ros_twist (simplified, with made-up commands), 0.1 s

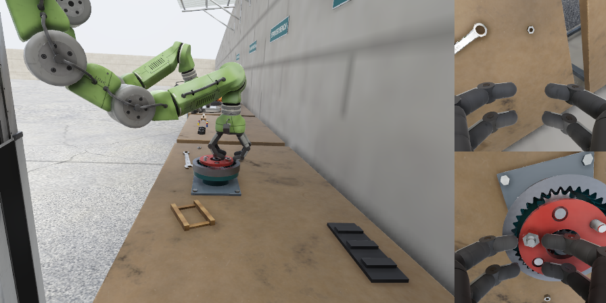R 548 -27 88, 5 9 -100, -90 44 0, 25, tips 18 -20 131, 18 20 131, -18 21 131, -18 -20 130. L 546 344 195, 40 13 -91, 59 72 36, 30, tips 18 23 131, 18 -23 131, -18 -22 131, -18 22 131. Base. Camera 257 -848 346, 31 91 -26, 95 -31 5

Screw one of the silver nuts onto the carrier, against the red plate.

right_twist: {linear: {x: -0.038, y: -0.001, z: -0.002}, angular: {x: 0.00, y: -0.01, z: 2.11}}
right_gripper: {position: 0.025}
right_thumb: {thumb_x: 0.000, thumb_y: 0.000, thumb_z: 0.000}
right_index: {index_x: 0.000, index_y: 0.000, index_z: 0.000}
right_middle: {middle_x: 0.000, middle_y: 0.000, middle_z: 0.000}
right_ring: {ring_x: 0.000, ring_y: 0.000, ring_z: 0.000}
left_twist: {linear: {x: 0.000, y: 0.000, z: 0.000}, angular: {x: 0.00, y: 0.00, z: 0.00}}
left_gripper: {position: 0.030}
left_thumb: {thumb_x: 0.000, thumb_y: 0.000, thumb_z: 0.000}
left_index: {index_x: 0.000, index_y: 0.000, index_z: 0.000}
left_middle: {middle_x: 0.000, middle_y: 0.000, middle_z: 0.000}
left_ring: {ring_x: 0.000, ring_y: 0.000, ring_z: 0.000}
cmd_vel: {linear: {x: 0.000, y: 0.000}, angular: {z: 0.00}}
